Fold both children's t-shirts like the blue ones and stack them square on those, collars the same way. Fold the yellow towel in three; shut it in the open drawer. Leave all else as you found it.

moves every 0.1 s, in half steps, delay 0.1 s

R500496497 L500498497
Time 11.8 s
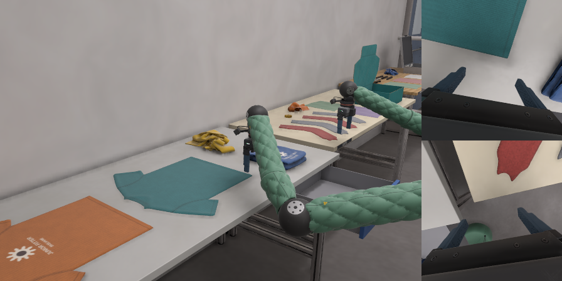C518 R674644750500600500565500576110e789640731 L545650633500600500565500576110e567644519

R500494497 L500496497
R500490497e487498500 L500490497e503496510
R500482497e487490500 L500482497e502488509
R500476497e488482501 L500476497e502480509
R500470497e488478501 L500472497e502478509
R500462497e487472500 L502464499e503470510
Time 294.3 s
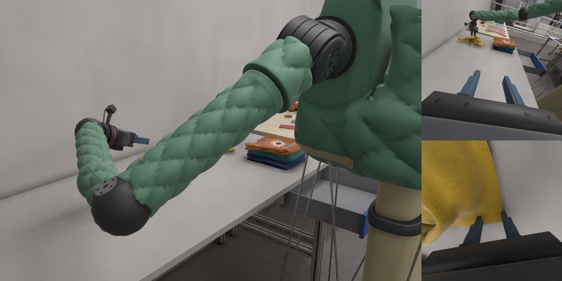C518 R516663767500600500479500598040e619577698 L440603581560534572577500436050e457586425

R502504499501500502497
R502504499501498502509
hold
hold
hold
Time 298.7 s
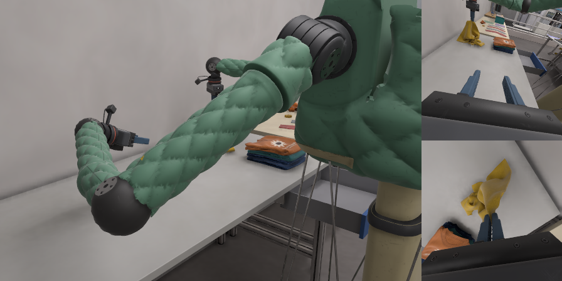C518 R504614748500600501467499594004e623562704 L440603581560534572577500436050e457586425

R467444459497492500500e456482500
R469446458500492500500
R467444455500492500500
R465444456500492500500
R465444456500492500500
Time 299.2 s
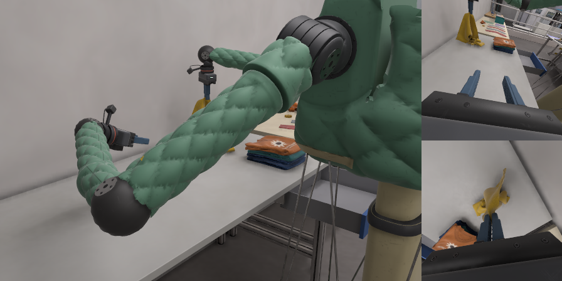C518 R494599737500600500460500592004e617558705 L440603581560534572577500436050e457586425

R468446457500492500500
R468446457498492501500
R468446457498492501500
R469444458500492500500
R470444455500492500500e446472495
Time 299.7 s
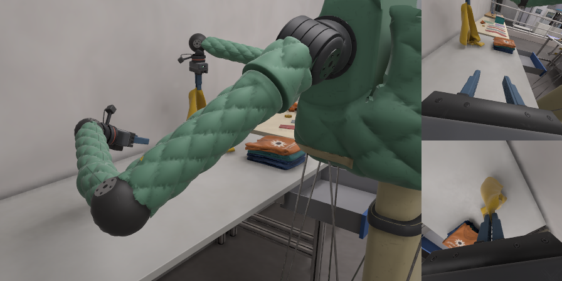C518 R484584725500600500454500589004e607554704 L440603581560534572577500436050e457586425

R470444453500490500500e454456499
R468440449500490500500e454448499
R471440447498490501500e454446499
R474442445498492501500e456446498
R474440442498492501500e454450494
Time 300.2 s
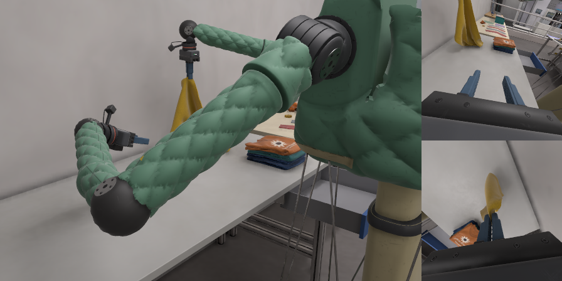C518 R474569711500600500446500584004e599542705 L440603581560534572577500436050e457586425

R476442443500490500500e455446493
R478444444500490500500e460444493
R482446446498490501500e465440493
R488448447498490501500e466458491
R490450450500492500500e463474487
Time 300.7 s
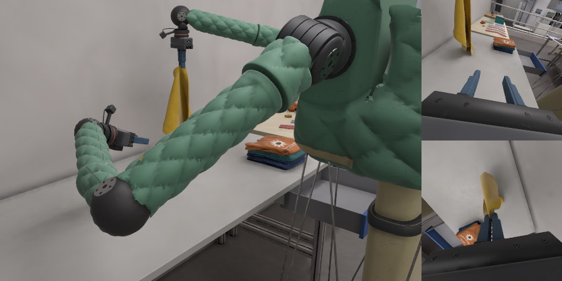C518 R467554696500600500439500579004e592525705 L440603581560534572577500436050e457586425

R496454454500492500500e471456491
R501458457500490500500e480454493
R507460462498490501500e482474493
R513464460497492500500e482482493
R524470458499492498500e495466496
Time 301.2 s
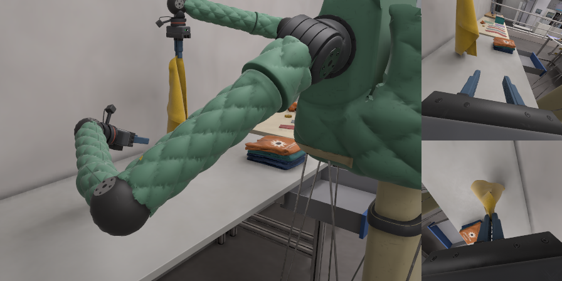C518 R465542683500600500433500574004e588514704 L439603581560534572577500436050e457586425

R530468453500492500500e502460499
R538470447498492501500e506480501
R544474445498492501500e507496502
R545478450499492498500e507500502
R544480455499494498500e503496500
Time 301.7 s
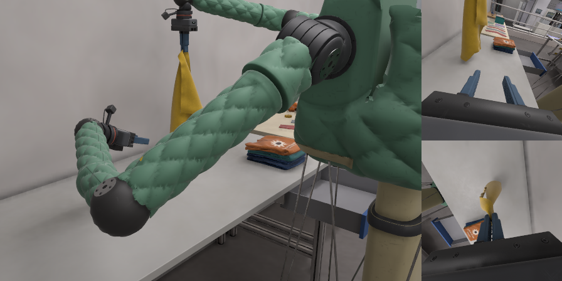C518 R473535669500600500428500569004e593507705 L440603581560534572577500436050e457586425

R541482457500494500500e506494501
R540484460e511482502
R538486467497496500500e513468500
R533490473497496500500e507478500
R527490480500496500500
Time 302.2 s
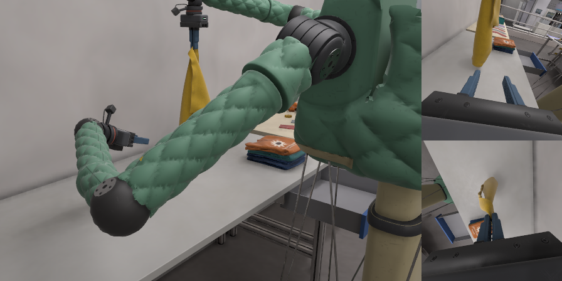C518 R484532658500600500425500566004e599501706 L440603581560534572577500436050e457586425

R521494485
R514494489
R509496496
R506496498
hold
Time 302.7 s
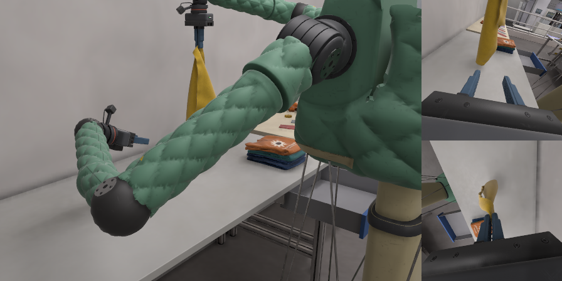C518 R488531654500600500424500565004e601500707 L440603581560534572577500436050e457586425

hold
hold
hold
R504498502
hold
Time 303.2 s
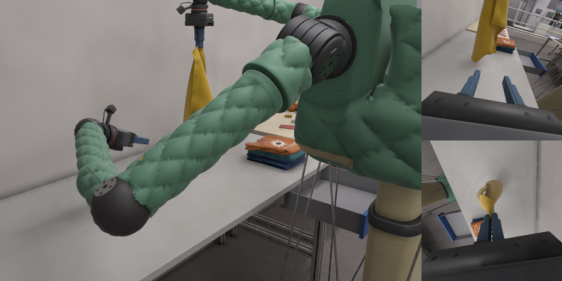C518 R488530654500600500424500565004e601500707 L440603581560534572577500436050e457586425

R506498501
hold
hold
hold
hold
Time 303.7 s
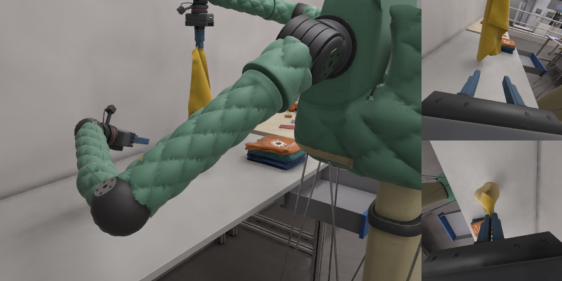C518 R488531654500600500424500565004e601500707 L440603581560534572577500436050e457586425

hold
hold
hold
hold
hold
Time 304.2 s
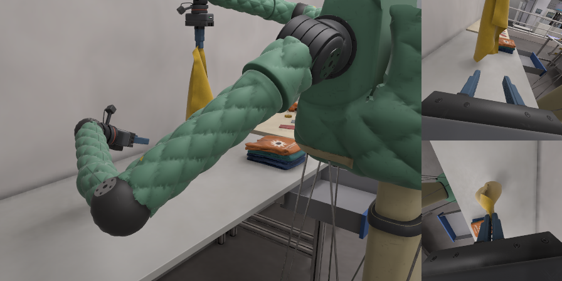C518 R488531654500600500424500565004e601500707 L440603581560534572577500436050e457586425

hold
hold
hold
hold
hold
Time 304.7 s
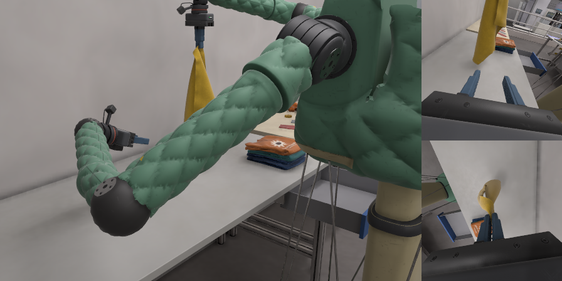C518 R488531654500600500424500565004e601500707 L440603581560534572577500436050e457586425

hold
hold
hold
hold
hold
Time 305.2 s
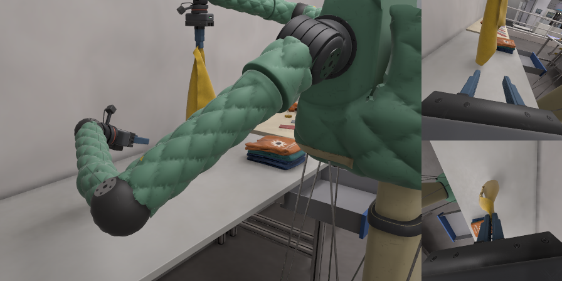C518 R488531654500600500424500565004e601500707 L440603581560534572577500436050e457586425

hold
hold
hold
hold
hold
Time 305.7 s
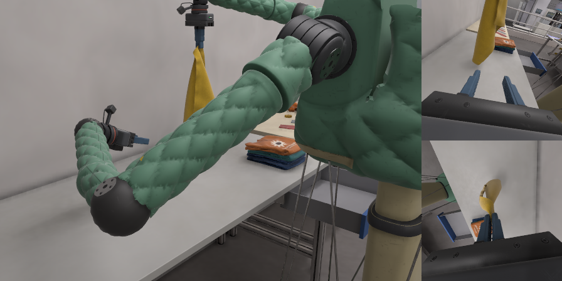C518 R488531654500600500424500565004e601500707 L440603581560534572577500436050e457586425

hold
hold
hold
hold
hold
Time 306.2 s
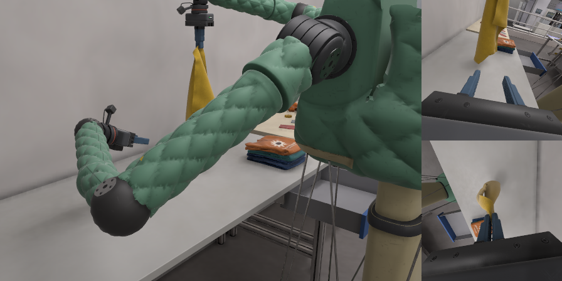C518 R488531654500600500424500565004e601500707 L440603581560534572577500436050e457586425

hold
hold
hold
hold
hold
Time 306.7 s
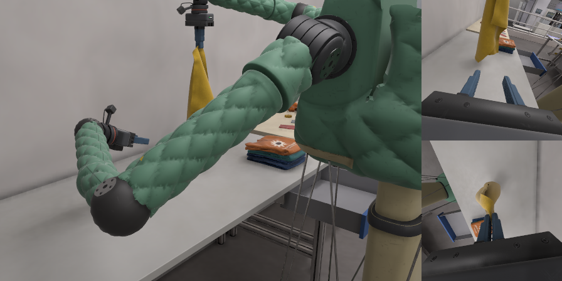C518 R488531654500600500424500565004e601500707 L440603581560534572577500436050e457586425

hold
hold
hold
hold
hold
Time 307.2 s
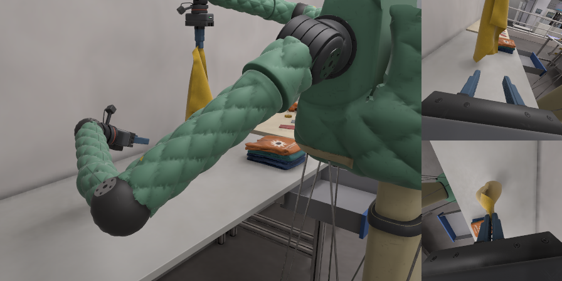C518 R488531654500600500424500565004e601500707 L440603581560534572577500436050e457586425

hold
hold
hold
hold
hold
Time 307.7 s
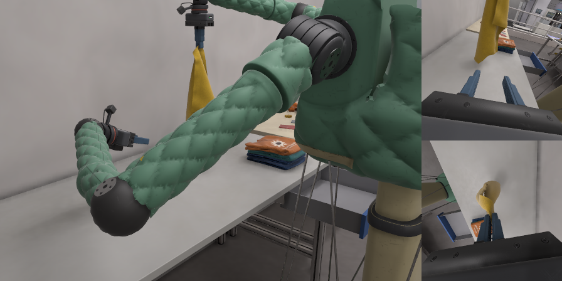C518 R488531654500600500424500565004e601500707 L440603581560534572577500436050e457586425

hold
hold
hold
hold
hold
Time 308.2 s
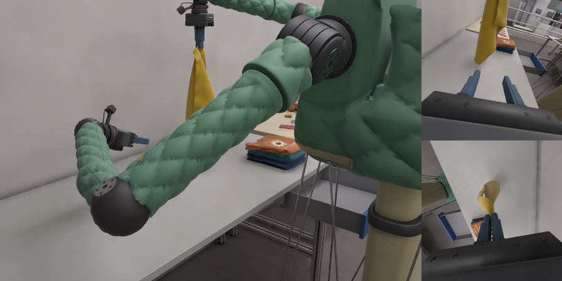C518 R488531654500600500424500565004e601500707 L440603581560534572577500436050e457586425

hold
hold
hold
hold
hold
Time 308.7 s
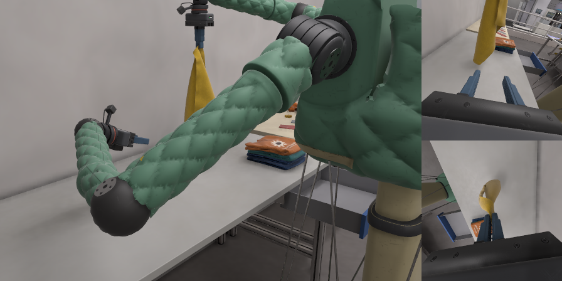C518 R488531654500600500424500565004e601500707 L440603581560534572577500436050e457586425

hold
hold
hold
hold
hold
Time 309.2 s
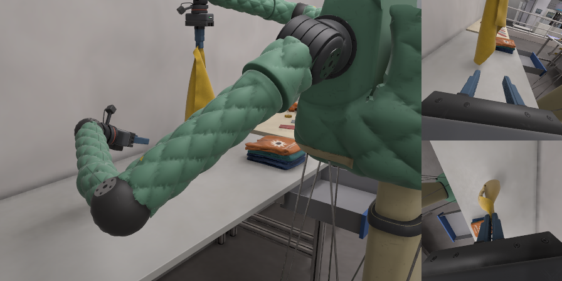C518 R488531654500600500424500565004e601500707 L440603581560534572577500436050e457586425

hold
hold
hold
R503496500500496500500 L504496502500500500494
R503496500500494500500 L507494502
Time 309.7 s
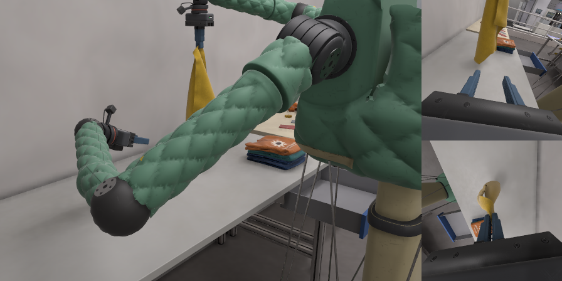C518 R488531654500600500424500565004e601500707 L440603581560534572577500436050e457586425

R504496499500490500500 L508492504502500499500
R504496499498484501500 L510490507
R504498499498480501500 L514490512502500499500
R506498501500478500500 L517488513502500499500
R504496502500476500500 L517486513502500499500
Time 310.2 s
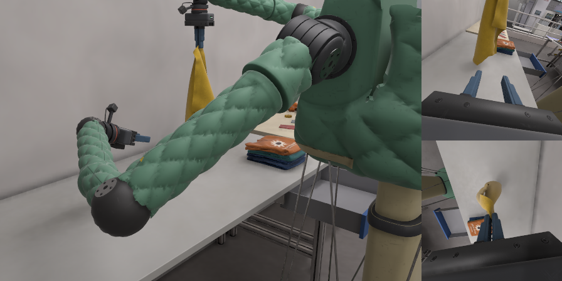C518 R488531654500600500417500555004e601501707 L441602583561533573577500436044e457587426

R503496500500476500500 L517486513502500499500
R504498499501478502500 L517488513502500499500
R504498499501476502500 L516488511503500498500
R504496499500476500500e490500497 L514486512
R504496499500476500500 L515486514502500499500
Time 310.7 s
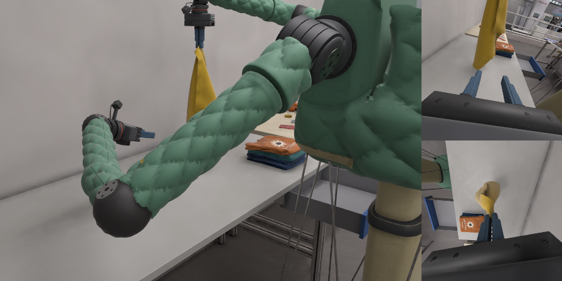C518 R488531655500600500406500535004e601502707 L445599586561530573577500436044e457589428

R503496500500476500500 L517486513
R503498500498478501500 L517488513502500499500
R504496499498476501500 L517488513
R504496499500476500500 L517486513502500499500
R504496499500476500500 L515486514503500498500
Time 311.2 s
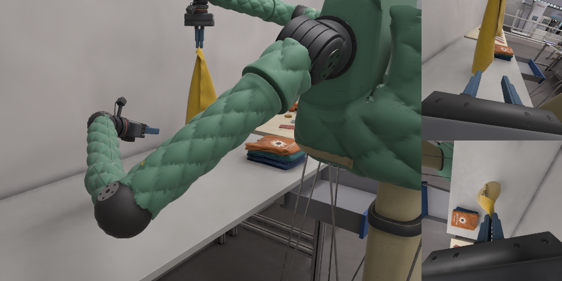C518 R488531654500600500401500514004e601502707 L449596590562528573577500436044e457591430

R504498499500476500500 L514488512e495508524
R503498500500480500500 L513488510502500499500e494504519
R503496500500484500500 L512488509
R504496499500488500500 L509492506
R504496499500492500500 L507494502
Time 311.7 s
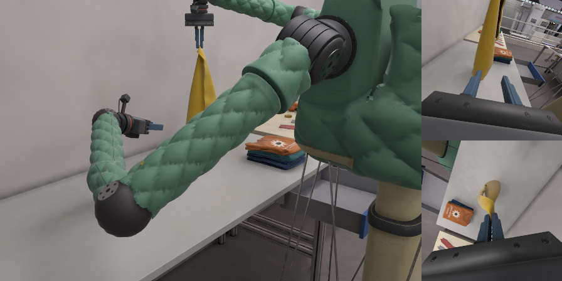C518 R488531654500600500400500494004e600503707 L452594593562526574577500436044e457591432

L506496501
hold
hold
hold
hold
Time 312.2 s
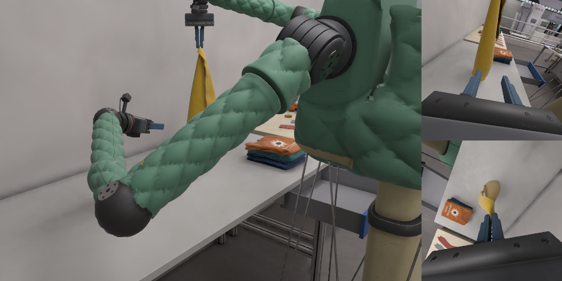C518 R488531654500600500400500491004e600503707 L452593594562526574577500436044e457591433

hold
hold
hold
hold
hold
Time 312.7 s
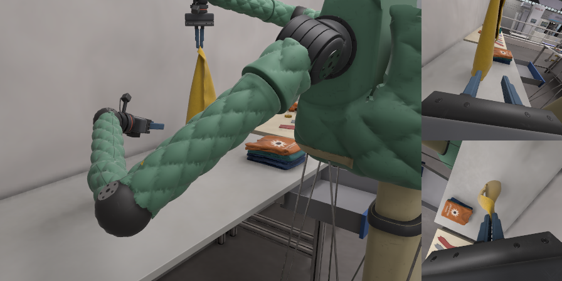C518 R488531654500600500400500491004e600503707 L452593594562526574577500436044e457591433

hold
hold
hold
hold
hold
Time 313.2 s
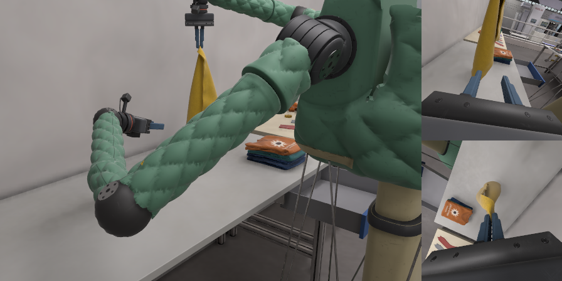C518 R488531654500600500400500491004e600503707 L452593594562526574577500436044e457591433

hold
hold
hold
hold
hold
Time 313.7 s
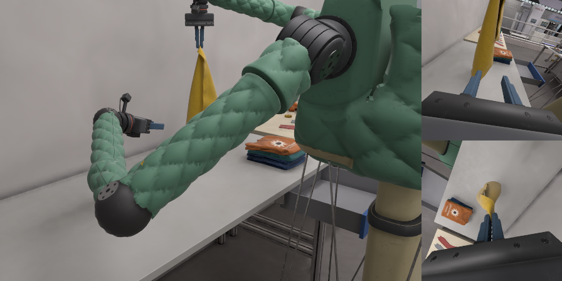C518 R488531654500600500400500491004e600503707 L452593594562526574577500436044e457591433

hold
hold
hold
hold
hold
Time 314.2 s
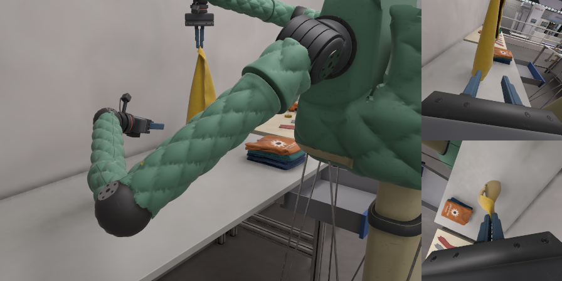C518 R488531654500600500400500491004e600503707 L452593594562526574577500436044e457591433

hold
hold
hold
hold
R506500498 L507500500
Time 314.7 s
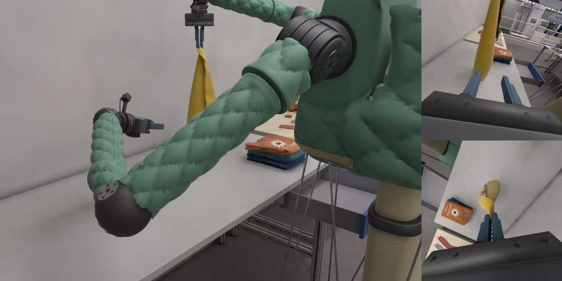C518 R488531654500600500400500491004e600503707 L452593594562526574577500436044e457591433

R508504497 L512504499
R511510494 L518510497
R514516492 L524514495
R517524490 L531520495
R520530487 L535526494
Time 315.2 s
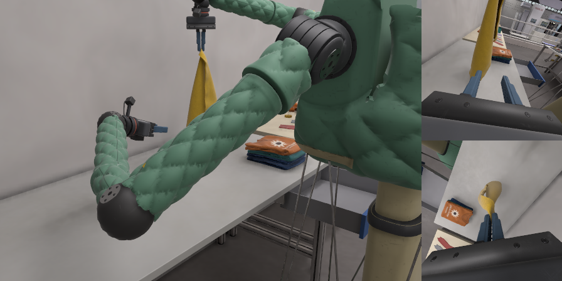C518 R490534653500600500400500491004e601505707 L456596593562526574577500436044e458592431

R523532483 L540530493502500499500
R524530482e508518504 L538526494
R526528481498500501500e507516502 L536526491
R526528481e507516502 L536524491
R526526481 L534522489
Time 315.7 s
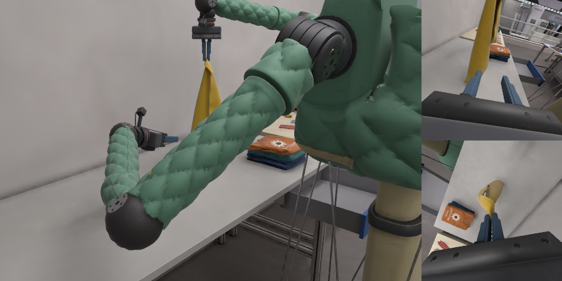C518 R496543648500600500400500491004e605509709 L465605591562525574577500436044e463596428

R527524480 L532520489
R529522479 L530520490e508504497
R529520479 L530518490
R531520477 L532518489
R532520476 L530516490
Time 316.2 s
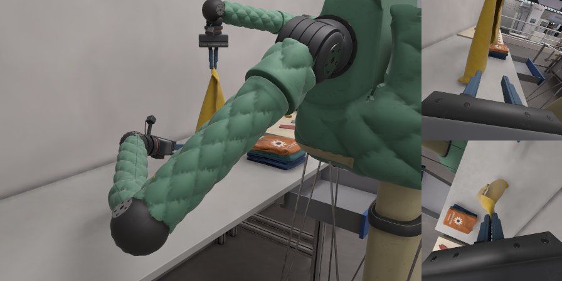C518 R503550642500600499400500491004e608512710 L474611588562525574577500436044e466596424

R532518476500500500500 L527514490
R534518475 L527516490
R535516474 L527514490
R534516472 L524510489
R536516471 L524510489
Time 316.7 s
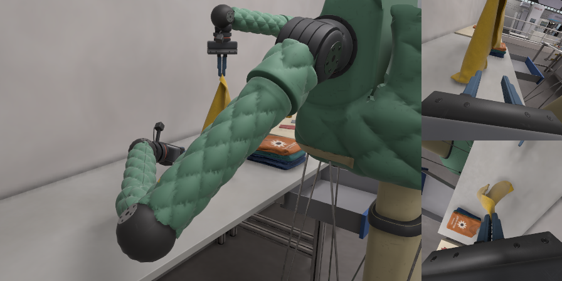C518 R511556635500600500400500491004e611515710 L481616585562525574577500436044e469598420

R534512475 L520508490
R529508479 L518506491
R526506481 L515504494
R519502489e504500502 L511502494
R512500493
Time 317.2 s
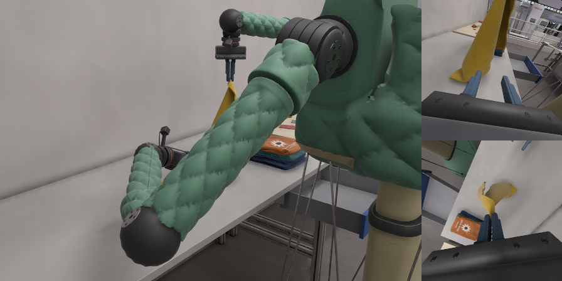C518 R518559629500600500400500491004e613518711 L485618583562525574577500436044e472598418

L504498499
hold
hold
hold
hold
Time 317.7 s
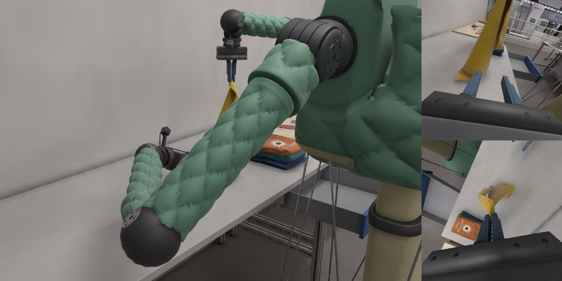C518 R519560629500600500400500491004e614517711 L485618583562525574577500436044e472598417

hold
hold
hold
hold
hold
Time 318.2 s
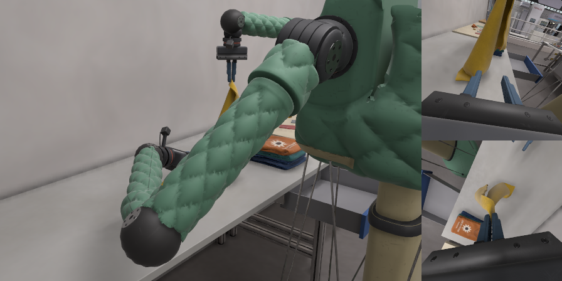C518 R519560629500600500400500491004e614517711 L485618583562525574577500436044e472598417

hold
hold
hold
hold
hold
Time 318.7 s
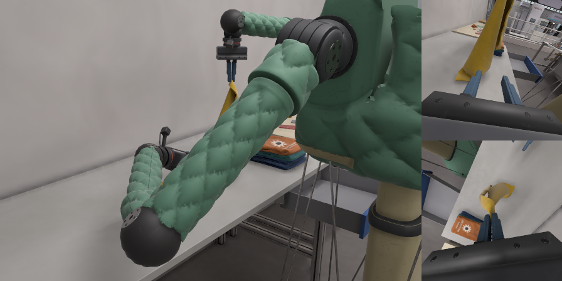C518 R519560629500600500400500491004e614517711 L485618583562525574577500436044e472598417

hold
hold
hold
hold
hold
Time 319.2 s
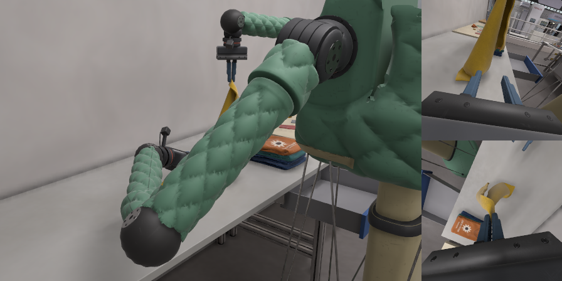C518 R519560629500600500400500491004e614517711 L485618583562525574577500436044e472598417

hold
hold
hold
hold
hold
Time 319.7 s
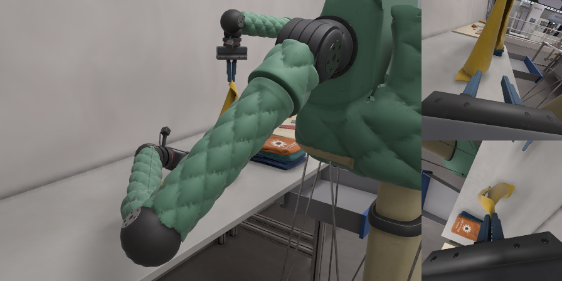C518 R519560629500600500400500491004e614517711 L485618583562525574577500436044e472598417

hold
hold
hold
hold
hold
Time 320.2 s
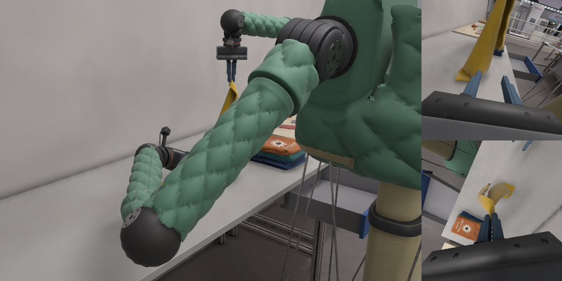C518 R519560629500600500400500491004e614517711 L485618583562525574577500436044e472598417

hold
hold
hold
hold
hold
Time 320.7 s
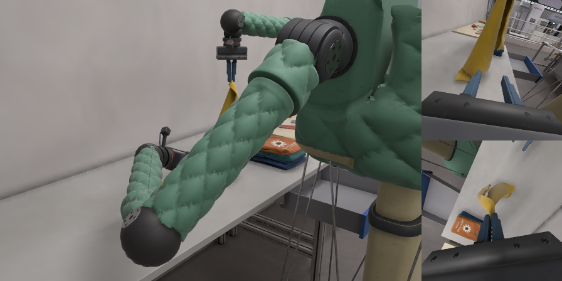C518 R519560629500600500400500491004e614517711 L485618583562525574577500436044e472598417

hold
hold
hold
hold
hold
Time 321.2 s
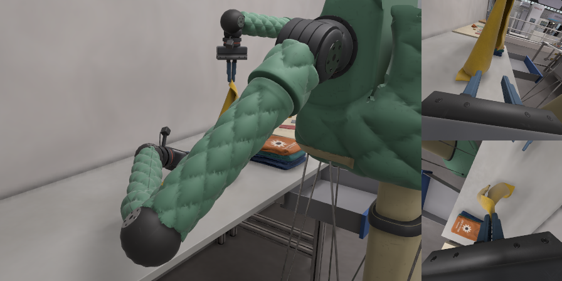C518 R519560629500600500400500491004e614517711 L485618583562525574577500436044e472598417

hold
hold
hold
hold
hold
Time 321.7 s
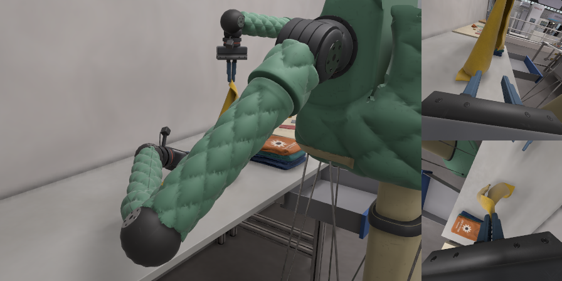C518 R519560629500600500400500491004e614517711 L485618583562525574577500436044e472598417

hold
hold
hold
hold
hold
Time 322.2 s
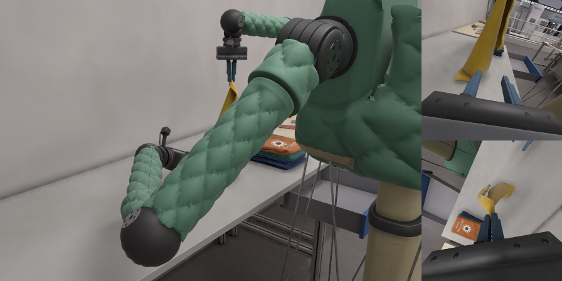C518 R519560629500600500400500491004e614517711 L485618583562525574577500436044e472598417

hold
hold
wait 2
R503496500 L500496497500500503496
R501492502500498500500 L495492494498500504500
R500486503 L490488490495500504500
